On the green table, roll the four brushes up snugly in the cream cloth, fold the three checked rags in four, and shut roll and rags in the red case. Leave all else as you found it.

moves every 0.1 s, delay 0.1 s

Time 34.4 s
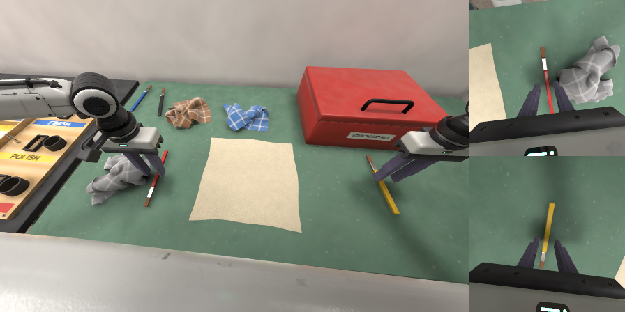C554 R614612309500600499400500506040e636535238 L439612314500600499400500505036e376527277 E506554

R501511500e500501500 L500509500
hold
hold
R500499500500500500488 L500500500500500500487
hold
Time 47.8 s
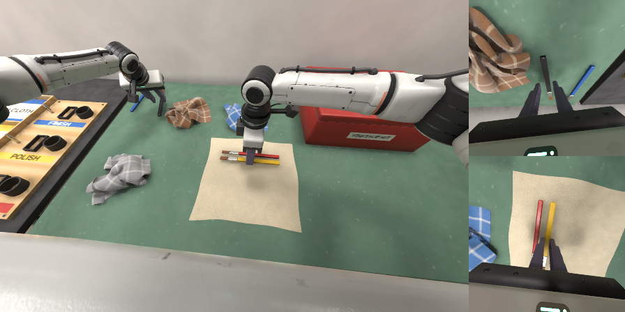C554 R513615327501600500489500401013e581537296 L419610404492585552401500484032e401536300 E506554

L498512508
R499500500 L498507505
L500502502
R500500500 L500500500
R500500500499500500510 L500500500500500501491
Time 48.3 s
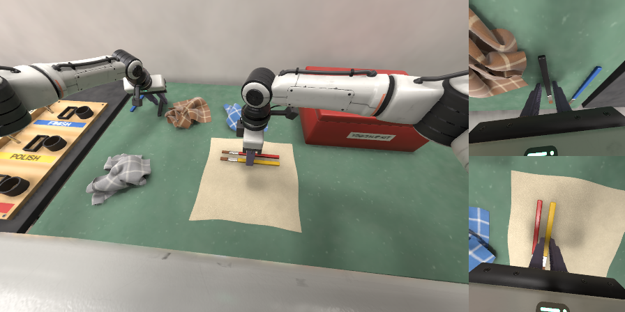C554 R513616327501600500488500401013e581537296 L418615407492585552401500484029e404539302 E506554

R500500500499500500508
R500500500
hold
L500500500500500500490
hold
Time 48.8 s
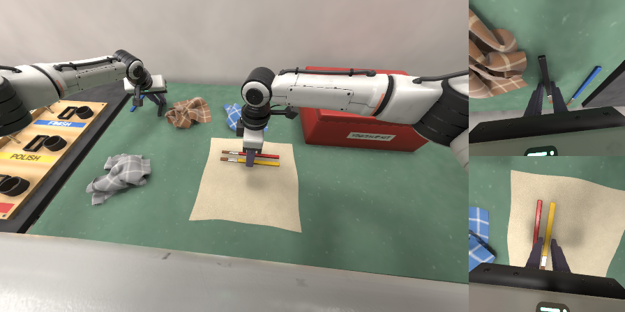C554 R513616327500600499488499401021e580537297 L418615407491585552401500484020e404539302 E506554

hold
hold
L500500499500500500493
hold
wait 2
R500491500 L500492498
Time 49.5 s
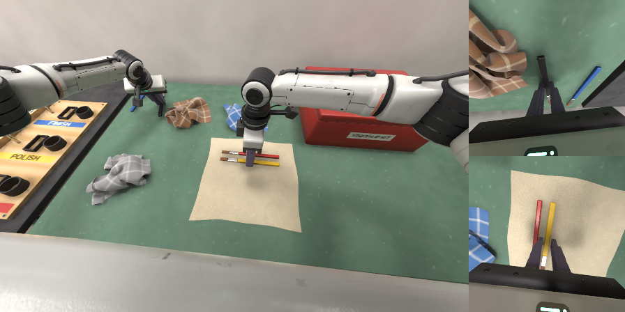C554 R513616327501600499488499401021e580537297 L418615407491585552401500484014e404539302 E506554

R500483500501500500500 L500483496
R500479500 L501479495500500499500
R500479500 L502480494e492486496
R503481499500499500500 L501481494
R507483497500499500505 L501481494
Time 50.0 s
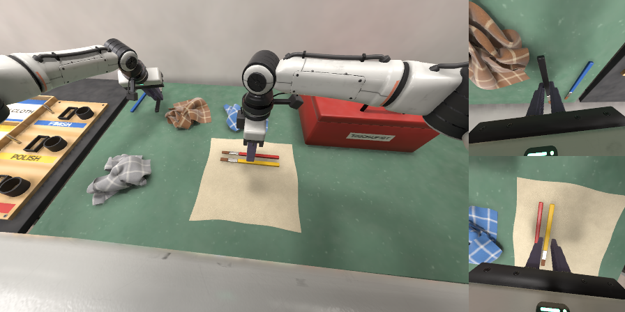C554 R514608327500600500488500401021e581534296 L419607405492585553401500484014e400536300 E506554

R513486494 L502483493
R519488492500500500510 L506484491500502500500
R524491490 L512488487500507500500
R527492489500500500511 L517491484499513500500
R528493488 L520495481499516500500
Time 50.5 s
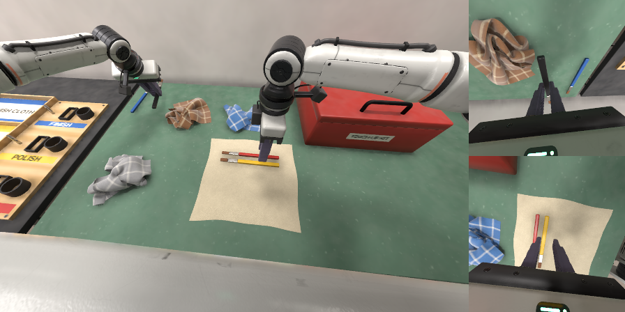C554 R523601323500600501489501401036e590530293 L423599399495585553400500491014e395531296 E506554

R529493488499500500505 L522497479500516499500
R529493488 L524498478500516499500e488497490
R528493488500500500505e524494483 L524498478500516500500
R528493488 L524498478499516500500
R528493488499500500504 L524497478499516499500
